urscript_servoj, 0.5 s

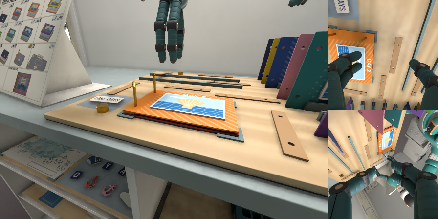R joints 123 61 -83 51 -27 103 42, 574 -168 1001, -39 69 -61, -83 3 56, 28, tips 0 -23 145, 12 22 146, -12 22 146. L joints 135 55 -93 98 -71 80 64, 512 77 884, 0 -1 -100, 100 -8 0, 88, tips 0 58 146, 12 -47 147, -12 -48 147. Torso joints 344. Base. Head 13 25. Camera 180 21 898, 88 21 -42, 23 -97 0
servoj([2.1463, 1.0719, -1.4515, 0.8826, -0.4632, 1.8040, 0.7277]) # right
rq_move(199) # right
set_thumb([0.000, -0.023, 0.145]) # right
set_index([0.012, 0.022, 0.146]) # right
set_middle([-0.012, 0.022, 0.146]) # right
servoj([2.3523, 0.9673, -1.6262, 1.7182, -1.2335, 1.4014, 1.1209]) # left
rq_move(77) # left
set_thumb([0.000, 0.058, 0.146]) # left
set_index([0.012, -0.047, 0.147]) # left
set_middle([-0.012, -0.048, 0.147]) # left
set_torso([0.344])
set_base([0.000, 0.000, 0.0000])
set_head([0.2321, 0.4341])

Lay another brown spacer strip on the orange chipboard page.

servoj([2.1423, 1.2848, -1.4760, 0.8837, -0.5741, 1.7116, 0.3828]) # right
set_middle([-0.012, 0.021, 0.146]) # right
servoj([2.3393, 0.8153, -1.6104, 1.4794, -1.2354, 1.4424, 0.9805]) # left
rq_move(155) # left
set_thumb([0.000, 0.040, 0.146]) # left
set_index([0.012, -0.025, 0.147]) # left
set_middle([-0.012, -0.025, 0.147]) # left
set_torso([0.343])
set_base([0.000, 0.000, -0.0002])
